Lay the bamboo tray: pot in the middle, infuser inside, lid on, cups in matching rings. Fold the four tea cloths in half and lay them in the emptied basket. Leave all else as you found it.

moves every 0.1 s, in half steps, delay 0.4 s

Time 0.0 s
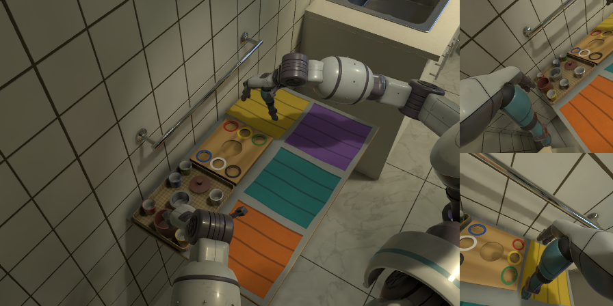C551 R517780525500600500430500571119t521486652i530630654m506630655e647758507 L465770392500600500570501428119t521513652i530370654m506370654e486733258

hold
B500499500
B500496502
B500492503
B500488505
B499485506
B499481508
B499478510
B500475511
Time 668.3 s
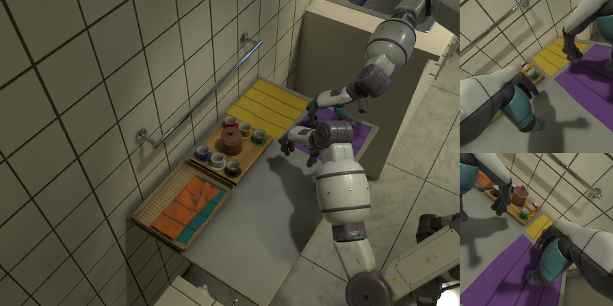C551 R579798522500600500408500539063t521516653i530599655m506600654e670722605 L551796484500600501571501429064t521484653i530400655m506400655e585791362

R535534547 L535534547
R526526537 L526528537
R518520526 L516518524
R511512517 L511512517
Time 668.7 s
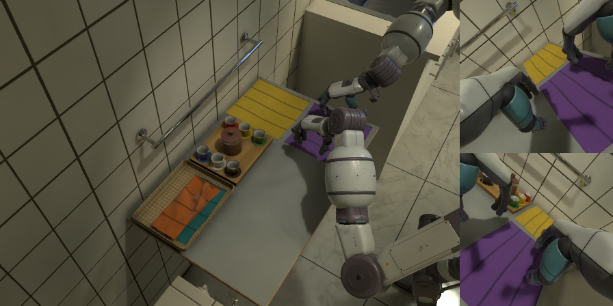C551 R591801536500600500408500539063t521516653i530599655m506600654e692721610 L563799499500600501571501429064t521484653i530400655m506400655e586797376

R503504508 L505506507
R500502502
hold
hold
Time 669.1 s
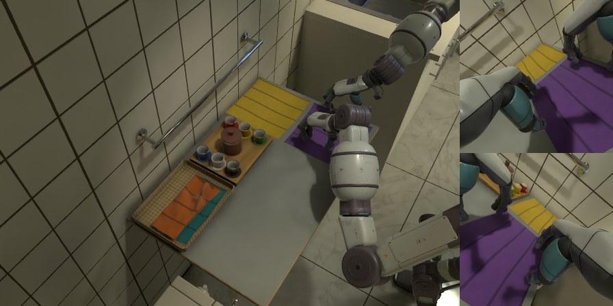C551 R597807544500600500408500539063t521516653i530599655m506600654e704722611 L569805507500600500571500429064t521484653i530400655m506400655e589801384

R500504500t500499500i500501500m500501500 L500504500
R500510498 L502510500
R500518498 L504516499
R502522498 L504520499500498502500e503502493
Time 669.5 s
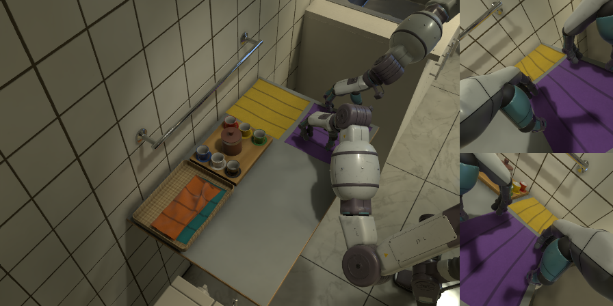C551 R597808546500600500408500539063t521516653i530599655m506600654e705722611 L570806508500600501571500429064t521484653i530400655m506400655e590801384

R502524498 L502524500
R500522498 L502524500
R500520498 L500520500
R500516498 L500514500
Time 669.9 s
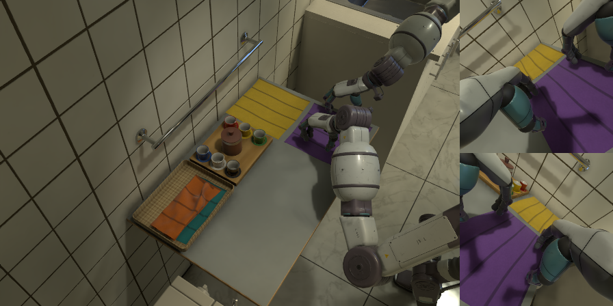C551 R597810545500600500408500539064t521516653i530600655m506600654e705722611 L570808508500600501571501429064t521484653i530400655m506400655e591802384

R500510500e492496499 L500510500
R500506500e492494499 L500508500
Re496498499
hold
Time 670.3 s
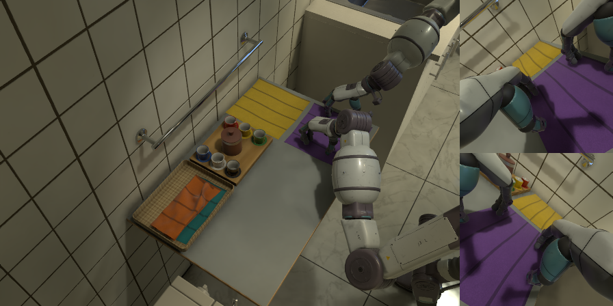C551 R597815545500600500408500539064t521516653i530600655m506600654e703724610 L570813508499600501571501430064t521484653i530400655m506400655e592803382

hold
R500504500 L500502500
R500508500 L500506500
R500510500 L500512500
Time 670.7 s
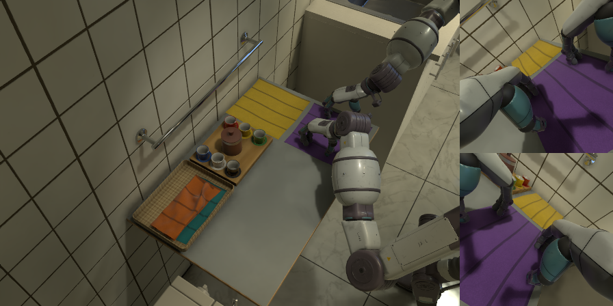C551 R597816545500600500408500539064t521515653i530600655m506600654e702724610 L570815508499600501571501430064t521484653i530400655m506400655e593803382

R500510502 L500512500
R500512502 L500512500
R500510502
R500508502
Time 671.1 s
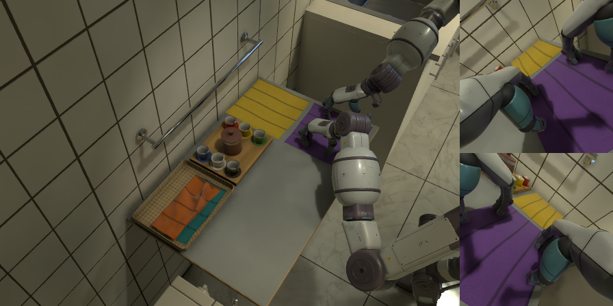C551 R597817545500600500408500539064t521515653i530600655m506600654e702724610 L570815508499600501571501430064t521484653i530400655m506400655e593803382

hold
R500506500
Rt501501500 L500508500
L500506500
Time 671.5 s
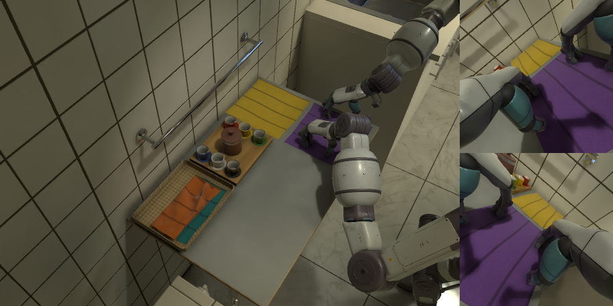C551 R597817545500600500408500539065t521515653i530600655m506600654e702724610 L570816508499600501571501430064t521484653i530400655m506399655e593803381

R500508502
hold
Rt501501501
hold
R500508502502502500500
hold
R500508500 Lm500501500
Lt500501501
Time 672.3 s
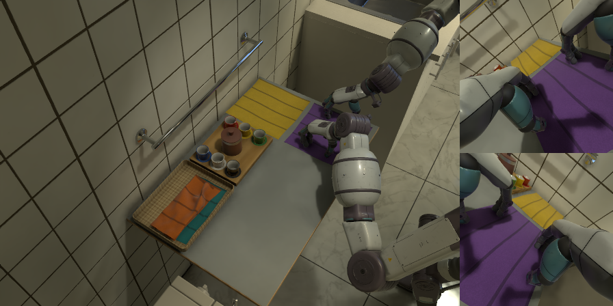C551 R597817545500600500408500539064t521515653i530600655m506600654e702724610 L570816508499600501571501430064t521484653i530400655m506399655e593804381

R500508502500500500500t501500500
L500508500
R500506500500500498500 L500508500498500500500t501501500
Rt501500499
R500508502 L500508500500500500500
